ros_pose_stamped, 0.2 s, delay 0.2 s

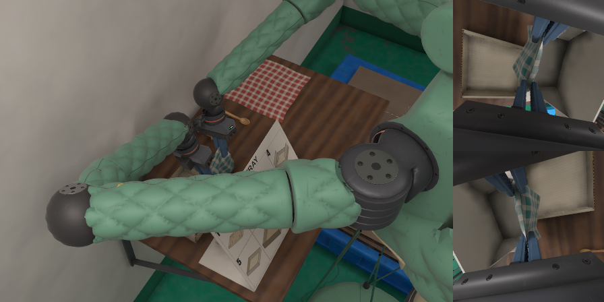R 592 174 202, -34 6 -94, 91 26 -32, 3. L 567 263 203, -27 -21 -94, -91 -25 32, 10. Base. Camera -150 799 1534, 45 -39 -81, -66 -75 -1
right_pose: {position: {x: 0.5919, y: 0.1741, z: 0.2019}, orientation: {x: -0.604, y: -0.777, z: 0.081, w: 0.157}}
right_gripper: {position: 0.0030}
left_pose: {position: {x: 0.5670, y: 0.2625, z: 0.2033}, orientation: {x: 0.790, y: -0.588, z: -0.048, w: 0.168}}
left_gripper: {position: 0.0095}
base: {forward: 0.0000, left: 0.0000, turn_left: 0.000}

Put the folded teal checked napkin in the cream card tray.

right_pose: {position: {x: 0.5539, y: 0.2162, z: 0.1970}, orientation: {x: -0.606, y: -0.766, z: 0.114, w: 0.183}}
right_gripper: {position: 0.0044}
left_pose: {position: {x: 0.5296, y: 0.3049, z: 0.1982}, orientation: {x: 0.784, y: -0.583, z: -0.078, w: 0.197}}
left_gripper: {position: 0.0074}
base: {forward: 0.0000, left: -0.0001, turn_left: 0.000}
